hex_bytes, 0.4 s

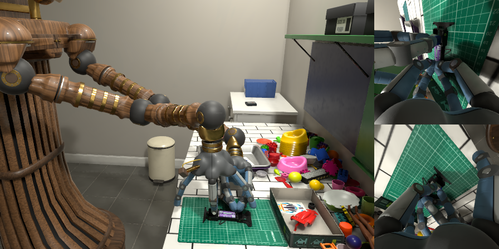R 83 496 734, 6 100 -1, 13 0 99, 7, tips 0 -10 179, 115 0 177, 0 16 179, -116 0 177. L 152 515 742, -10 48 -87, -66 62 42, 0, tips 0 5 175, 9 -3 178, 2 -14 179, -7 -5 177. Camera 544, 0 31 95, 100 0 0

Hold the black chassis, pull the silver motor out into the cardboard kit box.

7F77FF79A8008007FFFFF8008008008008008008008008008008008007FE8007FD8017FF7FFFFF800800800800800800800800800800800800
